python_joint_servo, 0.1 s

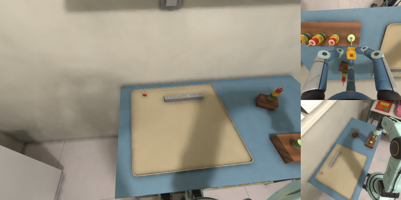R joints 68 24 90 10 62 -129, 196 -479 1004, 0 0 -100, 55 83 0, 25, tips 0 -20 147, 18 11 146, -18 11 147. Torso joints 228. Base. Camera 50 201 1469, 61 -7 -79, -11 -99 0
arm.servo_j([1.182, 0.416, 1.576, 0.179, 1.091, -2.245])
arm.gripper.move(0.025)
arm.move_thumb(0.000, -0.020, 0.147)
arm.move_index(0.018, 0.011, 0.146)
arm.move_middle(-0.018, 0.011, 0.147)
torso.move(0.228)
base.move(0.000, 0.000, 0.000)

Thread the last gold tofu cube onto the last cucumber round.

arm.servo_j([1.186, 0.425, 1.608, 0.183, 1.051, -2.257])
arm.gripper.move(0.010)
arm.move_thumb(0.000, -0.017, 0.146)
arm.move_index(0.014, 0.009, 0.145)
arm.move_middle(-0.013, 0.008, 0.145)
